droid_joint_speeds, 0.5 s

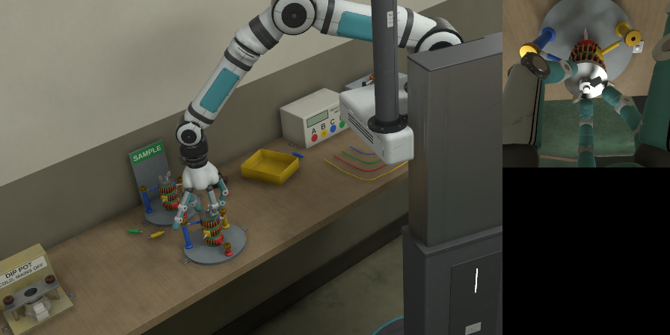R joints -74 61 77 0 41 -158, 229 606 131, 0 0 -100, -61 -79 0, 41, tips 0 -29 147, 110 -36 132, 17 23 146, -17 23 146, -113 -37 129. Torso joints 877. Base. Camera -1180 730 1078, 84 -16 -51, -27 -95 -14

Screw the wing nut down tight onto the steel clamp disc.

[0.00, 0.00, 0.00, 0.00, 0.00, 0.00, 0.82, 0.000, 0.017, -0.001, -0.001, 0.001, 0.002, -0.009, -0.010, 0.001, 0.008, -0.009, 0.000, 0.000, 0.000, 0.000, 0.000, 0.000, 0.000, 0.000]
